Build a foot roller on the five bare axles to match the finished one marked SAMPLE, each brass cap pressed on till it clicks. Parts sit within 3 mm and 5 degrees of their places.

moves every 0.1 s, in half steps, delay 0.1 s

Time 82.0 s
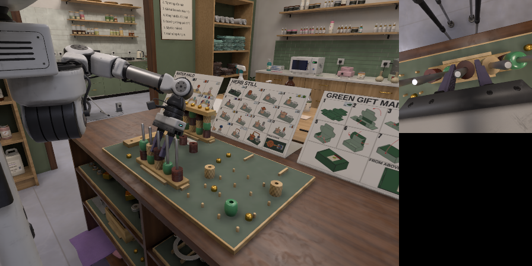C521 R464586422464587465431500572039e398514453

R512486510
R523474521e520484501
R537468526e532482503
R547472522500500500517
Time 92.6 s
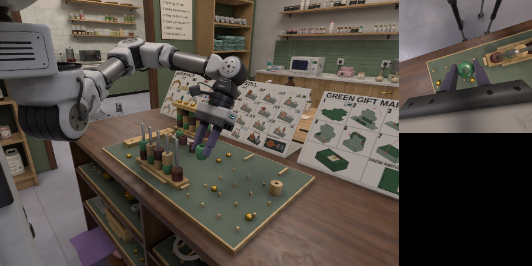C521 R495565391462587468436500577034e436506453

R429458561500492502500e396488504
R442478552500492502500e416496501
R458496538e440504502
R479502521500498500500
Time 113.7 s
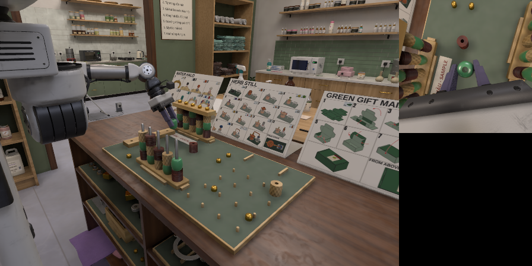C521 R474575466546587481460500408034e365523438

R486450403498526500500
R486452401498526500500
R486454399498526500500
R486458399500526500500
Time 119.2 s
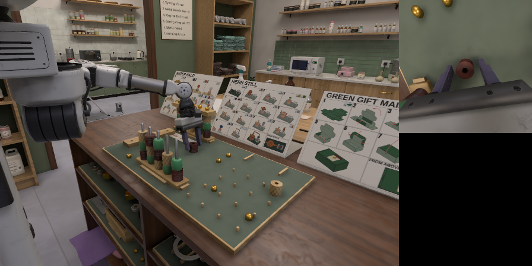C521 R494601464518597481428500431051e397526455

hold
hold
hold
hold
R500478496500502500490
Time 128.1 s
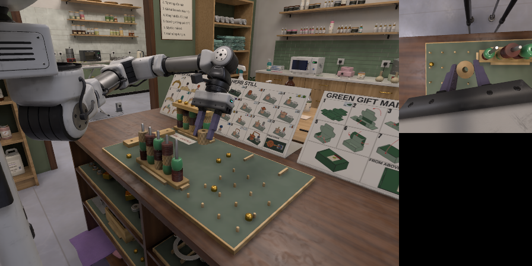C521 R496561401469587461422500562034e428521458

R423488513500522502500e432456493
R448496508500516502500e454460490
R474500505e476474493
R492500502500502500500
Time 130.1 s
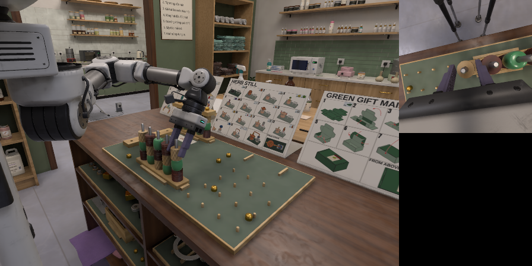C521 R481577404463586465431500573039e418523458

hold
hold
hold
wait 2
R514484513
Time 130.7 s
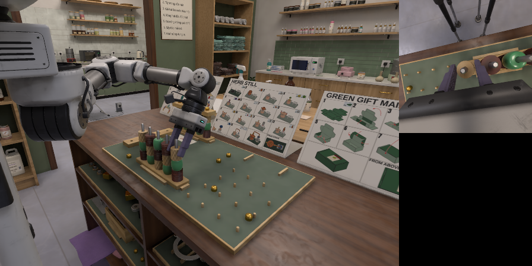C521 R481577405463586465431500573039e418523458

R525470525
R527464533502494498500
R521468537502488498500
R506478538502478498500
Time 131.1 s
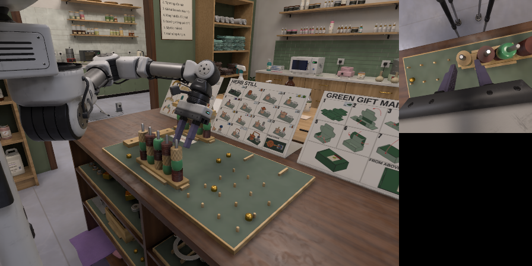C521 R486570411466587465428500569039e419520458

R493490536504468496500
R485496535506462496500e434488491
R483496535506462496500e436484487
R485498535506462496500
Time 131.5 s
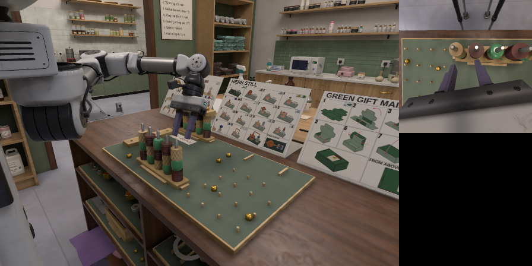C521 R483569419478589460412500548039e407517456

R485500535506462498500
R485500535506462498500
R484500537506462498500
R484500537506462498500
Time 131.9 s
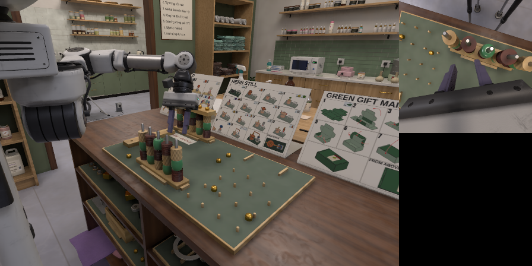C521 R480569427491591460402500521039e395516453

R482502537506462498537
R482504537506462500500e455486478
R482504537506462500500e459482476
R484504537506462500500
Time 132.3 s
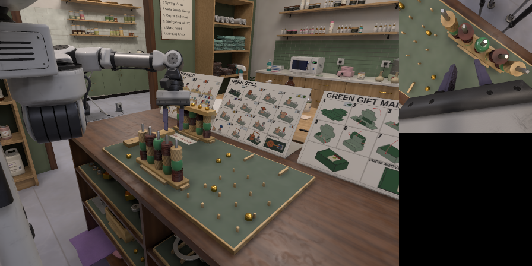C521 R477569435503593463400500492046e385513448

R482504539506462500500
R482506539506462502500
R482508539506462502500
R482508539506464502500
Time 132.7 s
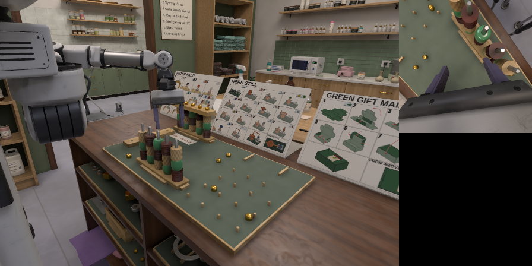C521 R473571443511595469407499464076e378511443

R482508539506462502500
R480508539508462502500
R480508537506462504500
R480510537506462504500
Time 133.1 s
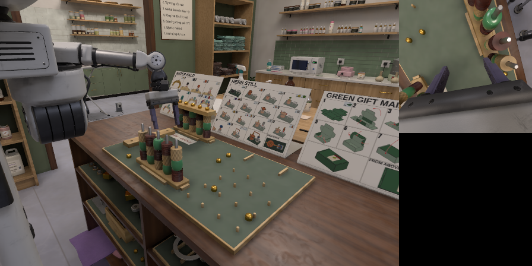C521 R469573451517596478420500439076e373508439

R480510539506462504500e482510491
R480510539504464504500e482516493
R480512539504462504500
R480512539504462506500
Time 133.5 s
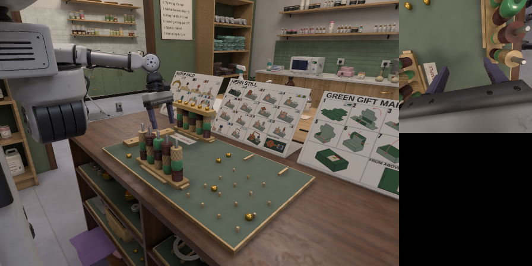C521 R465575460518597486441500419076e369509437

R480512537504462506500
R478514539504462506500e488512498
R478512539504462504500e486522499
R478514539502462504500
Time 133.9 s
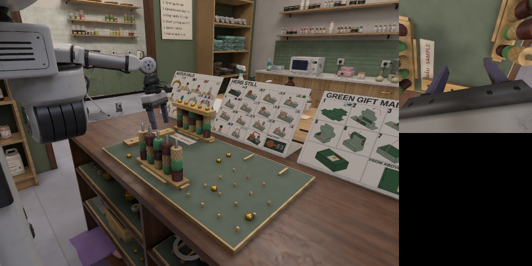C521 R460578469517598494466500406076e368510436

R478514537502462506500
R480514537502464508500
R480514537502464506500
R478514537502462506500e504500502
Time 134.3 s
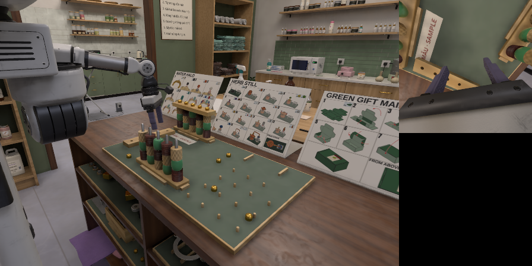C521 R456581477514599499494500400076e369508436

R476514537500462506500e500522508
R479516535500462506500e502522510
R478516537500462506500
R478516537500462508500
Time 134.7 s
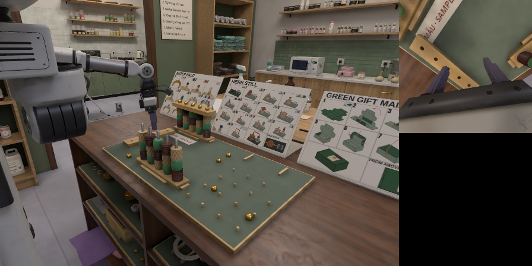C521 R451584485509600502523500403076e369511438

R478516537498462506500
R479516535498462506500
R479516535498462506500
R479514535498464506500
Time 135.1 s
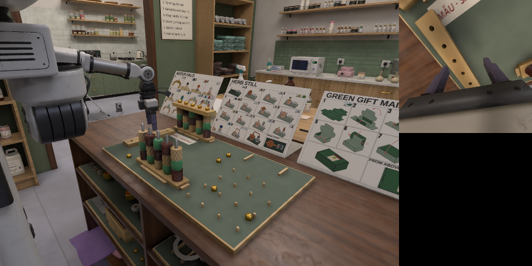C521 R447588493504600502550500413076e372511440

R479514533498466504500
R483510525498472504500
R487508518498480504500
R494504510500490502500
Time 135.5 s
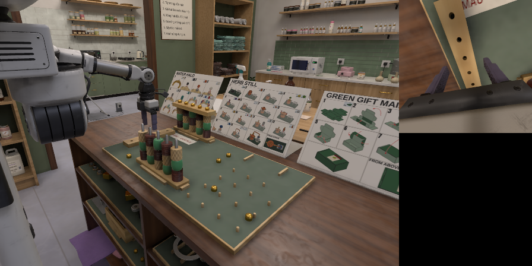C521 R443590498500600500567500426076e375512442

hold
R500500500500500500500
hold
R502504498
R504522496
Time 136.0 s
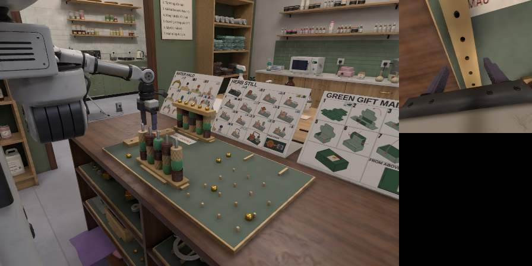C521 R443591499500600500568500427076e375512442

R506542494
R504554496
R502554498
R500540500
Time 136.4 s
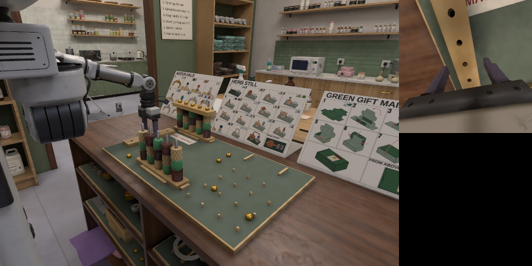C521 R444601498500600500568500427076e375517444

R500520500
R500508500
hold
hold
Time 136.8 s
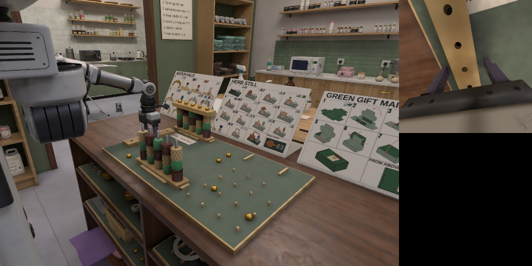C521 R444604498500600500568500427076e376518444

R500500500500500500462
hold
hold
hold
hold
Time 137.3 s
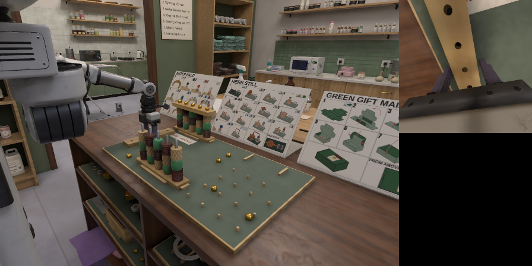C521 R444604498500600500568500427052e376518444

hold
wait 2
R502478498500502500500
R504456492500506500500
R511440472500516500500
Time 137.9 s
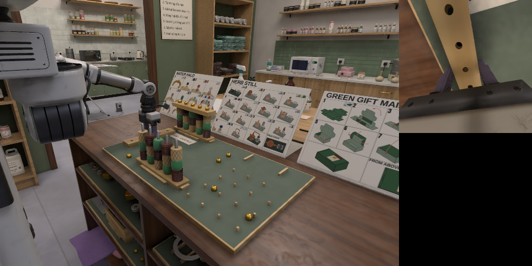C521 R444601498500600500567500426052e375516444

R520432453500528500500
R526432443500534500500
R528438441498536500500e487484485
R528444441498536500500e484506491
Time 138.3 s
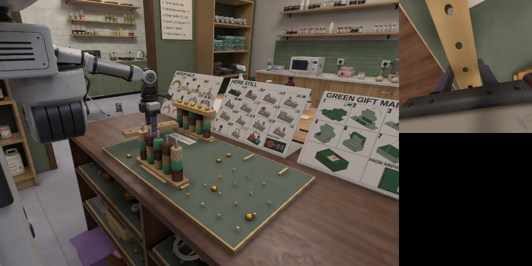C521 R448587488500600501550501414052e373509440

R528450441500536500500e490500494
R526452441500536500500
R526454441498536500500
R528458439498536500500e502510504
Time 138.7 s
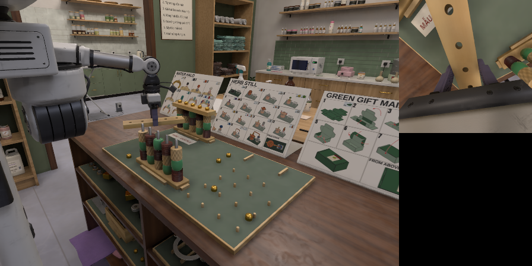C521 R454576475500600501525500403052e372507438

R528462439500534500500e500520508
R528466441500534500500
R528468441498536500500
R528470441498536500500
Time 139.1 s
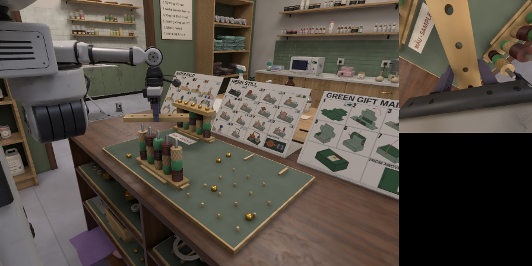C521 R460568462500600500498500400052e372508439

R526474441500536500500
R526478441500536500500
R528480439500536500500
R528484441500536500500
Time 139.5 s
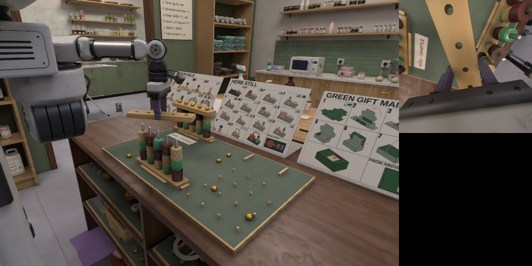C521 R466563449500600500471500404052e376506441

R528488441498536500500
R526494441498536500500
R528498439500534500500
R528502441500534500500
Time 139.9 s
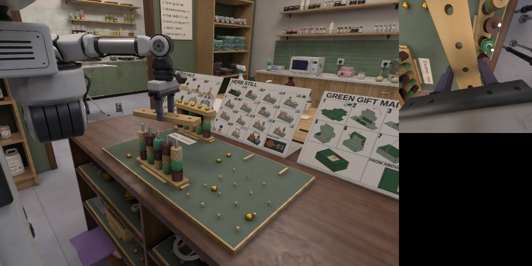C521 R472561436500600500446500416052e382506444

R526504445500534500500
R520504457500526500500
R513502469500518500500
R507500484
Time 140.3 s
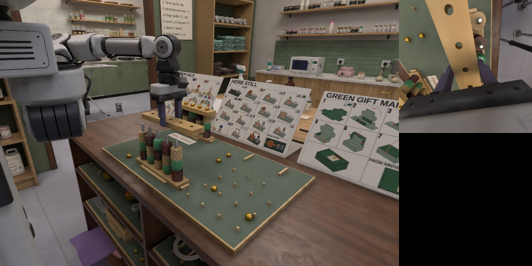C521 R477562425500600500429500429052e389506448

R502500496498502500500
hold
hold
R478500499
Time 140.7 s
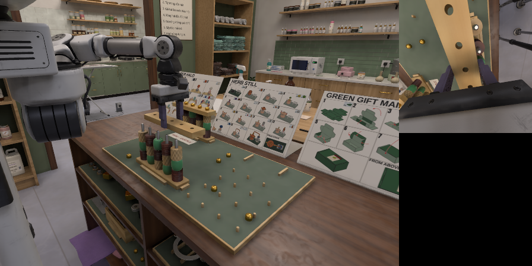C521 R477562424500600500428500431052e390506448

R456502496500502500500
R446504496
R450506498500502500500
R468508499
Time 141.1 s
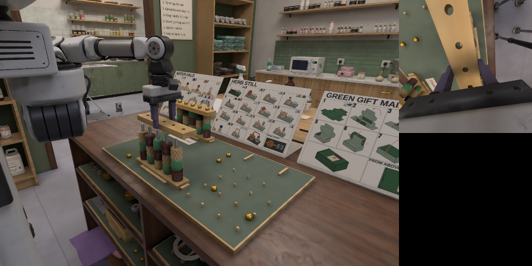C521 R468563423500600500427500432052e379510444

R488512500
R498514500
R502514500
R502512500
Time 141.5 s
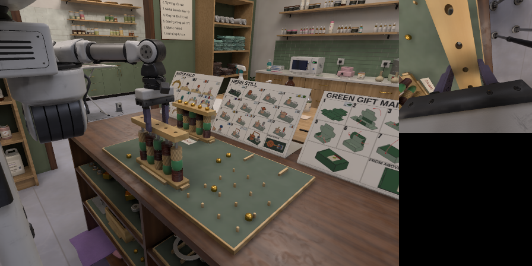C521 R465565423500600500427500432052e377511443

R500512500
R500514500
R500514500
R500514500
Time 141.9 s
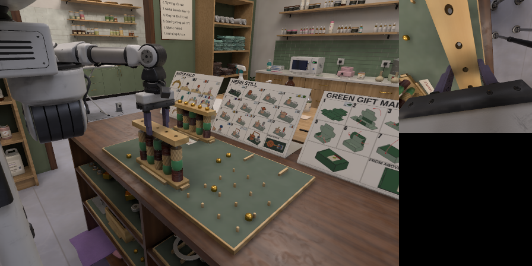C521 R466569423500600500427500432052e377513444

R500514500
R500514500
R500512500500500500512
hold
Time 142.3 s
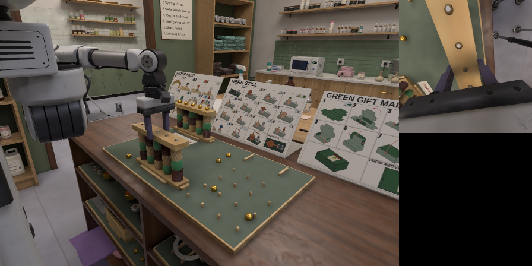C521 R466572423500600500427500432052e377514444

R500502500
hold
hold
hold
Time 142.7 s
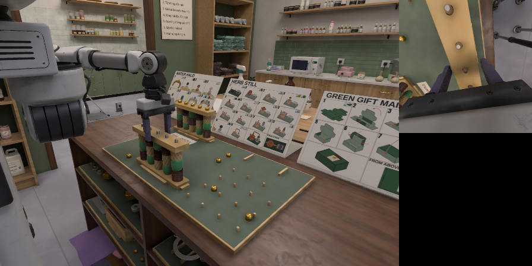C521 R466572423500600499427500432064e377514444

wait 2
R498480500500500500472
R494460504500502500500
R475452519496512496500
R455454536492524494500
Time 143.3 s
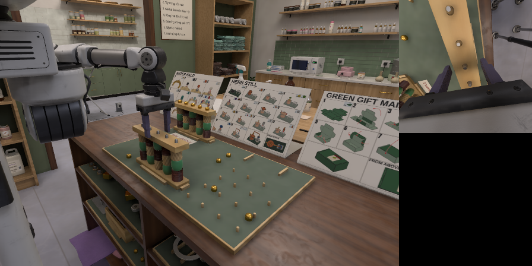C521 R465567424500600499425500434059e374514442

R440458548490530494500
R436466551488532494500e434530453
R434476553488532494500e440512448
R432486551488532496500e446496446
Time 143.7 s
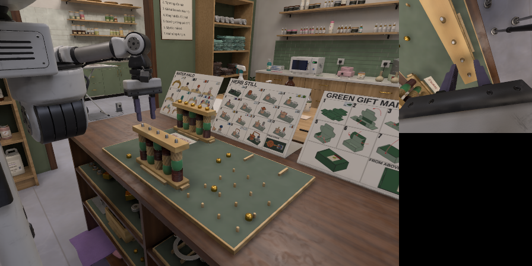C521 R452558434505599490412500452036e359521432

R434502551488532496500e458488450
R436518551488532498500e468494461
R440544546488528498500e475500469
R448568538490524498500e481516479
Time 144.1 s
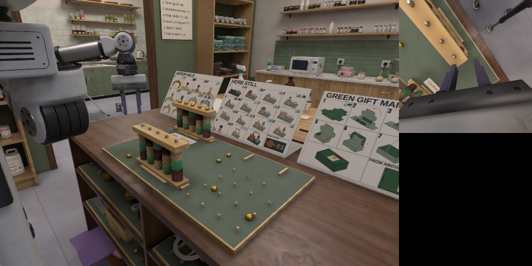C521 R438560445506598480404500473036e352520423

R465586527494518500500e486538493
R479596515496510500500e490552500
R490600508500506500500
R496594504
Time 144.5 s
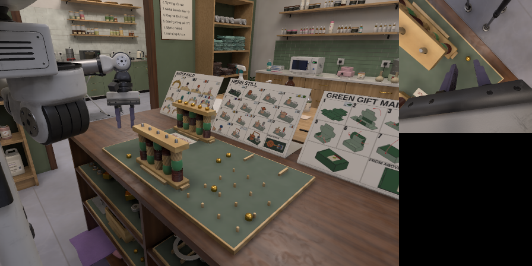C521 R431579450504596474401500484036e349530422

R500574502
R500550500
R500524498500500500500
hold
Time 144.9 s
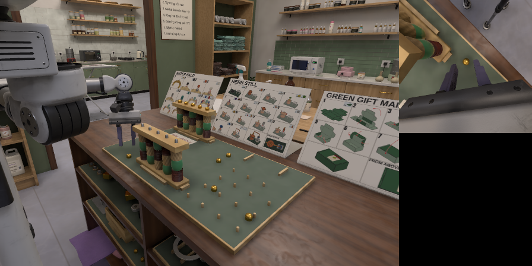C521 R431593451504597474401500485036e349536422

R500500500
hold
R500502500
R500516498
R502532494
R502542494
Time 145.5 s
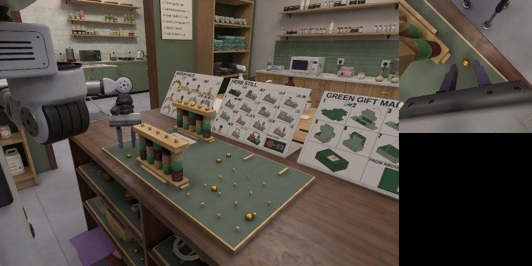C521 R431596450504597474401500485036e349538422

R502542496
R500530500
R500516502
hold
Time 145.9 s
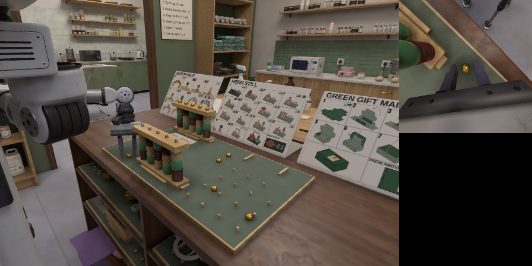C521 R431603450504597474401500485036e349541422

hold
R500500498500500500472
hold
R500500500
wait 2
